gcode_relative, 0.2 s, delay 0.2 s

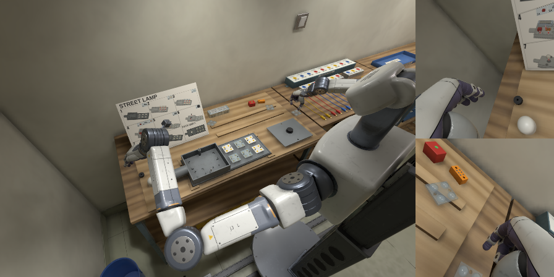R 505 -452 49, -1 0 -100, 99 -17 0, 31, tips 15 15 124, 15 78 125, 7 44 74, -10 40 66, -21 39 59. L 542 513 201, 0 0 -100, -83 -55 0, 96, tips 15 12 123, 21 -106 124, 4 -106 125, -13 -107 122, -28 -104 102. Base. Camera -17 581 854, 57 -39 -72, -59 -80 -4

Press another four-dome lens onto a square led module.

T1 G91 G1 X-2.3 Y0.3 Z1.0 A0.0 B0.0 C-12.4 S17.4
T1 M100 (thumb) -0.4 2.1 -0.5
T1 M100 (index) 0.1 -2.4 -0.5
T1 M100 (middle) -0.5 0.0 -1.2
T1 M100 (ring) 0.2 -0.2 -1.0
